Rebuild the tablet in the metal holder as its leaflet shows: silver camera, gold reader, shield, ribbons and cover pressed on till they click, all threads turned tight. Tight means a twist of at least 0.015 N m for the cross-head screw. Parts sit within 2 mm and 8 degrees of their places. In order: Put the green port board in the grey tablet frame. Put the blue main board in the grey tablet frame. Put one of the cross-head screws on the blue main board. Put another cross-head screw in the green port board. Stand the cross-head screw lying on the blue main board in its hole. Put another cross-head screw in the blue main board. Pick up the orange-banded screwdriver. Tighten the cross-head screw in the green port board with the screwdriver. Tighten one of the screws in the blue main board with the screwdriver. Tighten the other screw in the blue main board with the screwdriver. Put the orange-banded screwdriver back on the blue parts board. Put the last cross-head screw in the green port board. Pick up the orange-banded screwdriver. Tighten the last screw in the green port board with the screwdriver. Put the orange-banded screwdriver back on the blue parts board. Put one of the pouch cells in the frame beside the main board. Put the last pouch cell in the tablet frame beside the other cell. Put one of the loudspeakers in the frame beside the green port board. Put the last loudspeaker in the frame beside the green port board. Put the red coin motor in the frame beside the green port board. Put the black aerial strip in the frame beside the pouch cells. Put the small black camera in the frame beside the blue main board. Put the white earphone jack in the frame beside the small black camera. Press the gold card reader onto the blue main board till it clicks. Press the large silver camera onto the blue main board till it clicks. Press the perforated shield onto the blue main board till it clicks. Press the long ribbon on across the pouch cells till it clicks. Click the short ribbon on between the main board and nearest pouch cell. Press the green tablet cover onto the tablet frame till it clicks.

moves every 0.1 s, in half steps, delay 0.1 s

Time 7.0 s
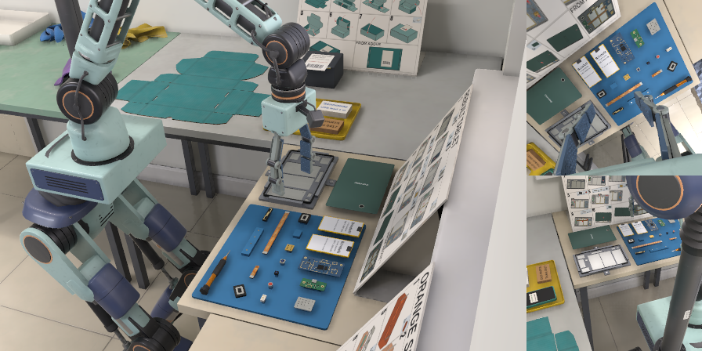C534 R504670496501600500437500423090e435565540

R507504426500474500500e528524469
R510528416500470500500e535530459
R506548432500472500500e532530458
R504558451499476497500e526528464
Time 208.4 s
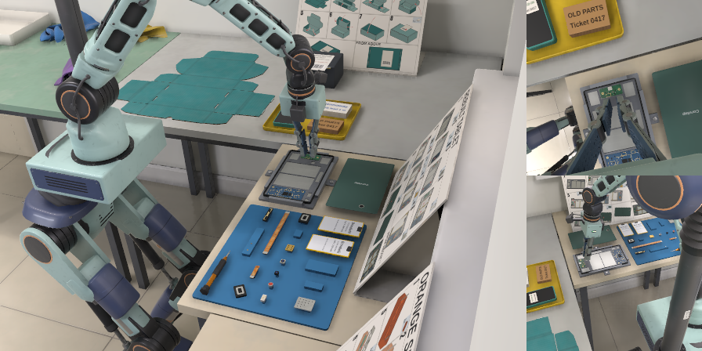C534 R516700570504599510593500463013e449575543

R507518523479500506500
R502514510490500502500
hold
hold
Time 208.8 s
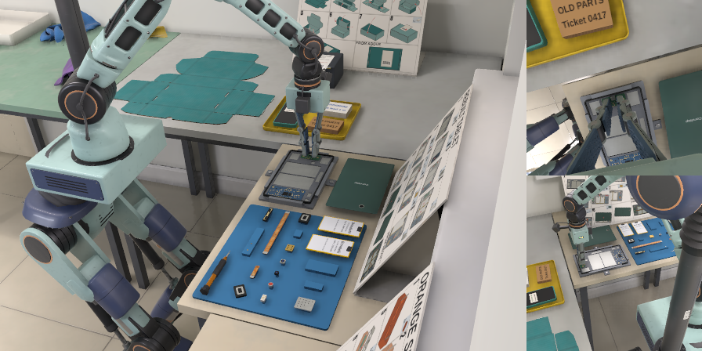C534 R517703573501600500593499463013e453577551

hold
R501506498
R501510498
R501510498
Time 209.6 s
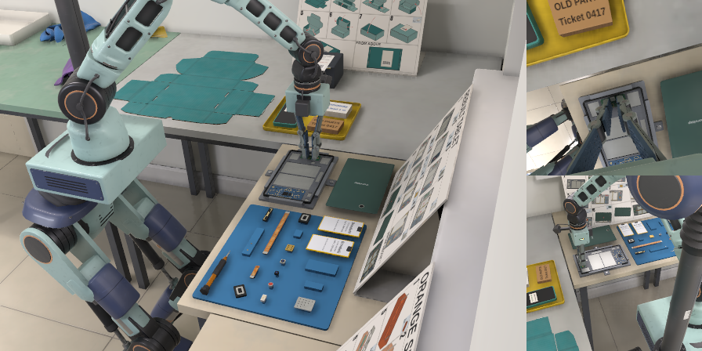C534 R517705573501600500593499463013e454578550

hold
R496502500
R496502500
hold
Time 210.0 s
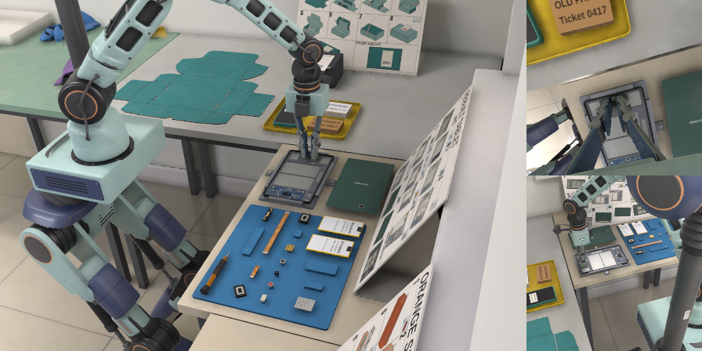C534 R516705573501600500593499463013e454578551

hold
R498488499
R497472496500500500497
R496456485497500501500
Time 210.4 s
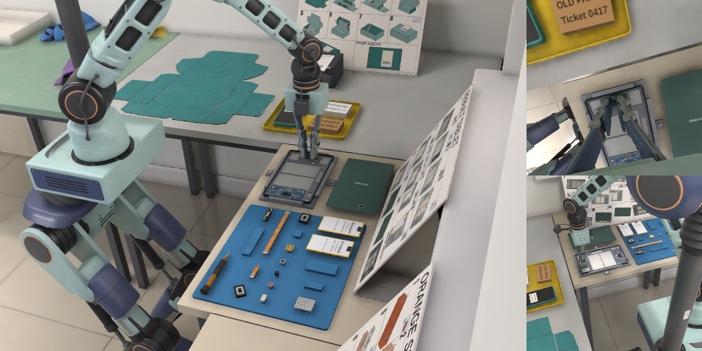C534 R516702573501600500593499463012e452576550

R493448468
R490446446495500502500
R485448426495500502500
R483456412494500504500
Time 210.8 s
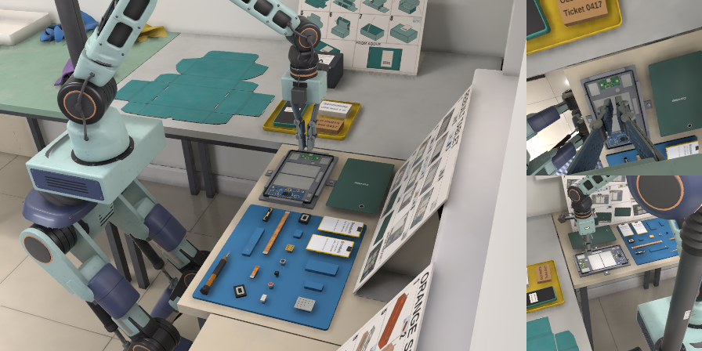C534 R514691562500600496593499463009e444570547

R482464405494500504500
R480472404494500504505
R479474401494500504500
R482478400494500504500
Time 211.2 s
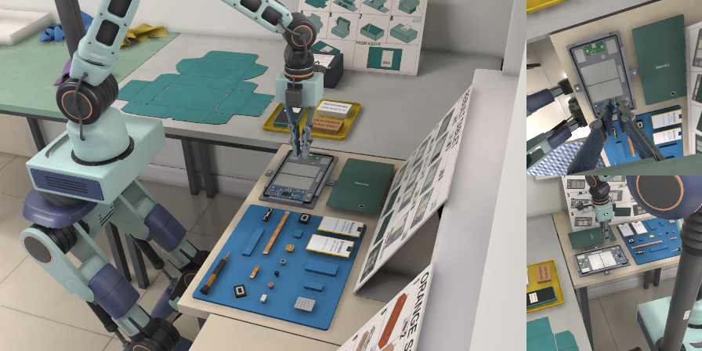C534 R509684540498600492593499463014e437566541

R481482402492500503497
R479484401492500503500
R478486398494500504500
R480488399495500502500
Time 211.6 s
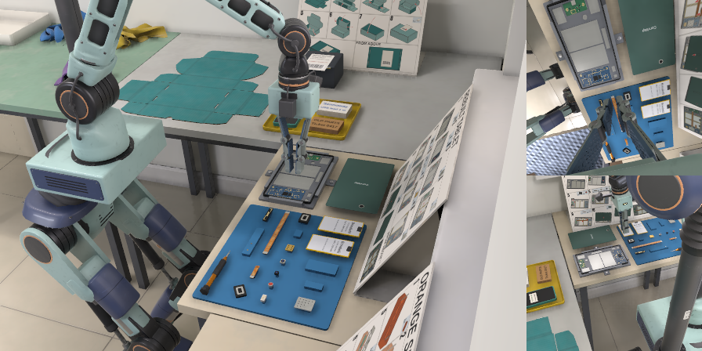C534 R504680518495599488593500463011e433565536

R480490399493500501500
R480490399492500503500
R481492397492500503500
R479494396494500504500
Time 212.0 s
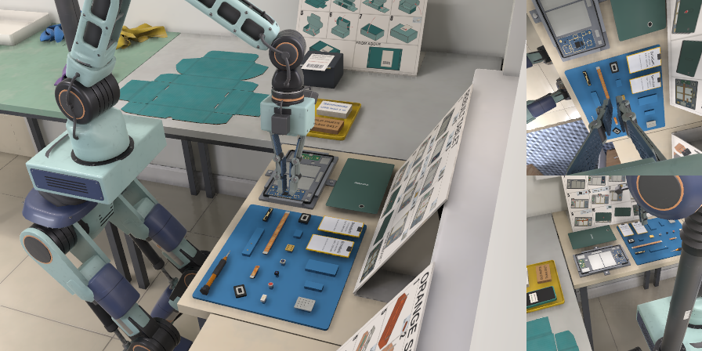C534 R500678495494598483593499463011e432566530

R480494399495500502500
R480496399493500501500
R480496404492500503500
R483498416492500503500
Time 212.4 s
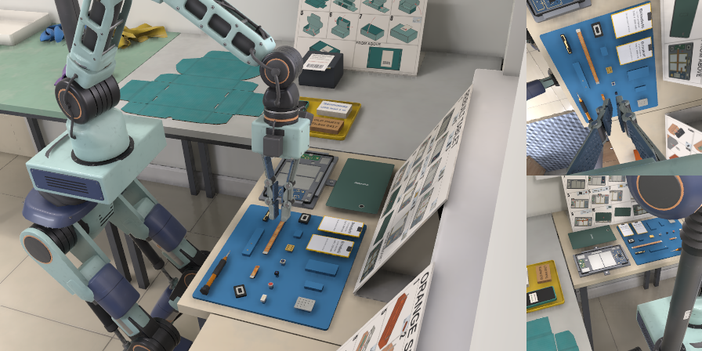C534 R495677473492597479593500463011e432568523

R485500426
R488500443496500500500
R491500458
R497500479
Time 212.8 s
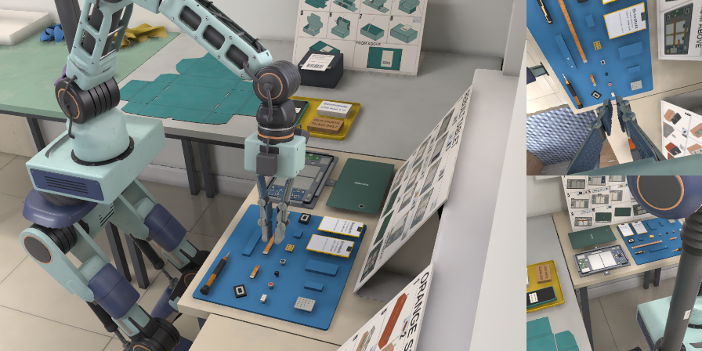C534 R492677460491597476593499463011e432570519

hold
R500500500
hold
R499498502
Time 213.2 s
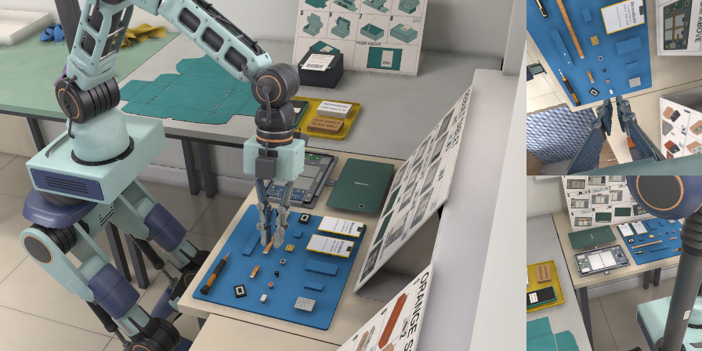C534 R492677459491597476593499463011e432570519

R497490510508500497500
R491484522516500494500
R481484540528500489500
R475492561538500485500
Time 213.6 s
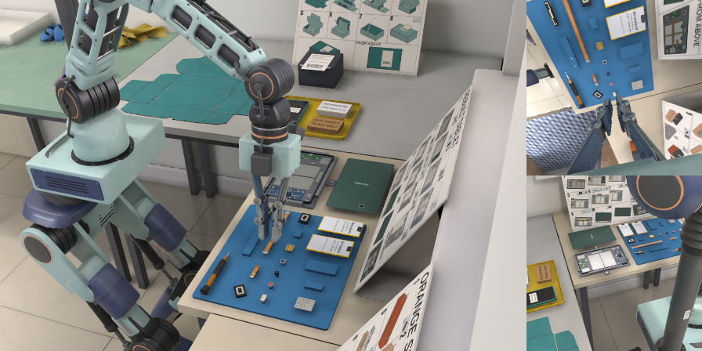C534 R490674464496599487593499463011e427568518

R469506574546500482500
R468522580554500480500
R468540576557500479500
R469558569557500479500
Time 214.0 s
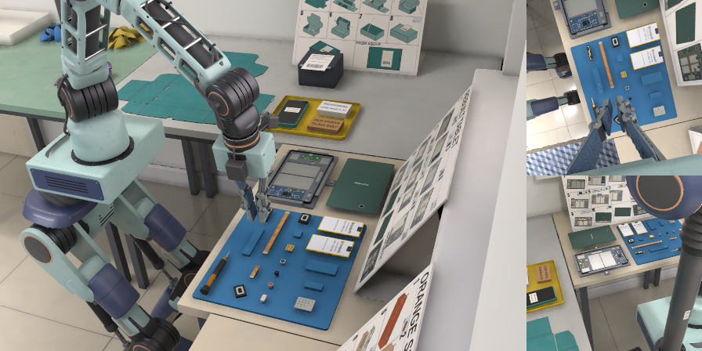C534 R483679480510597524593499463011e418567512

R476572555557500479500
R481582540555500478500
R487578523547500481500
R492568512538500485500
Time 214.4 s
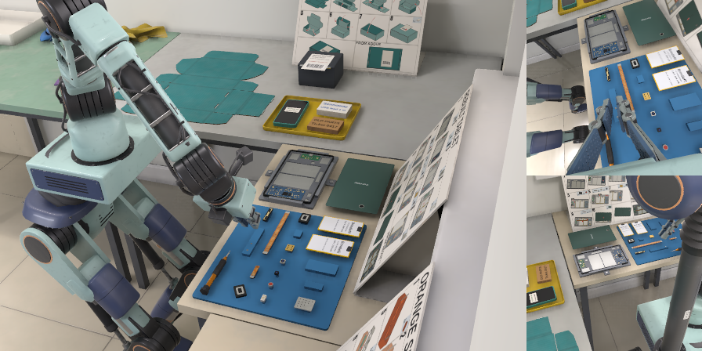C534 R479695489524577559593500463011e415581491

R496550505525500490500
R498534499514502494500
R498518499506500496500
hold
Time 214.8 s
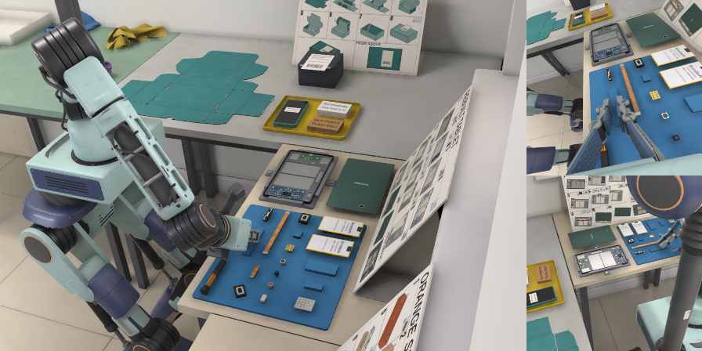C534 R478703490528567569593499463011e414592481

hold
hold
hold
R502502501
R503506504
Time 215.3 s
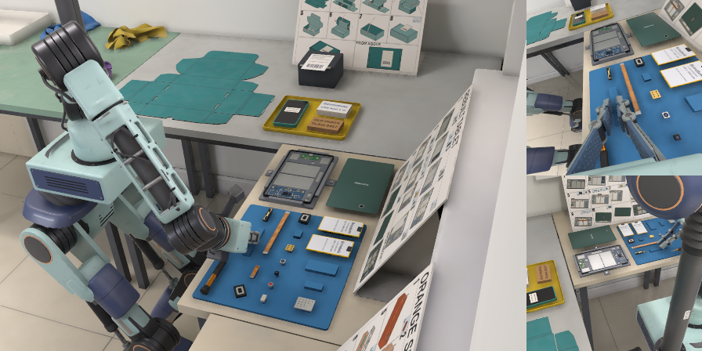C534 R478703490528567568593499463011e414592480

R502508501
R500506500
R500504500
hold
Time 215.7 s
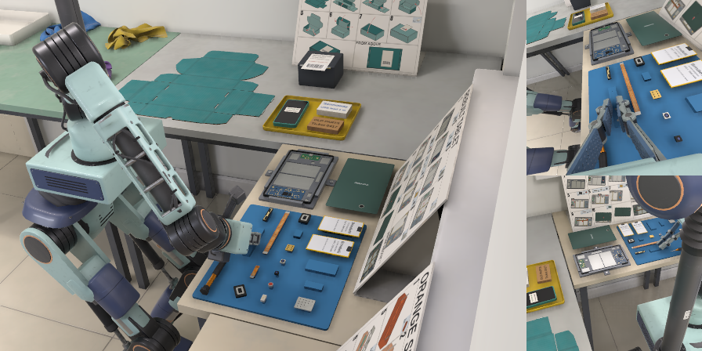C534 R479704490528567568593499463011e414593480

hold
hold
hold
hold
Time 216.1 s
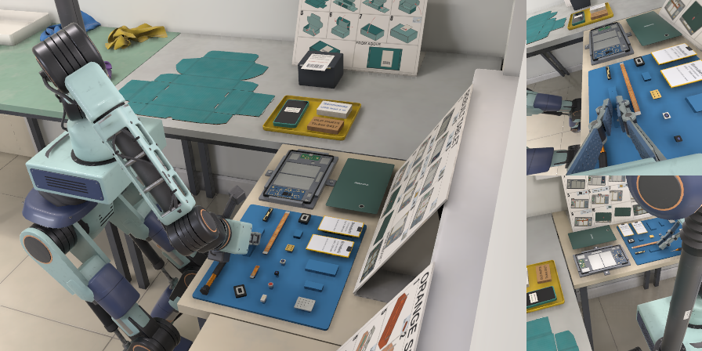C534 R479704490528567569593499463011e414593480

hold
hold
hold
hold
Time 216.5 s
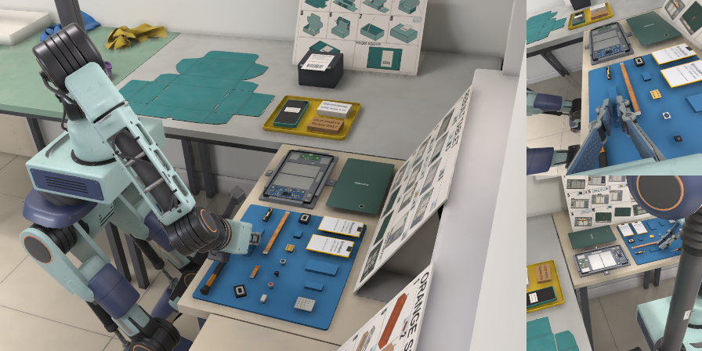C534 R479704490528567569593499463011e414593480

hold
hold
hold
hold
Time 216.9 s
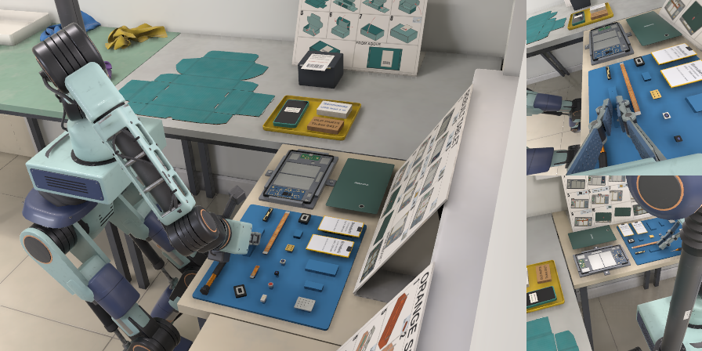C534 R479704490528567569593499463011e414593480

hold
hold
hold
hold
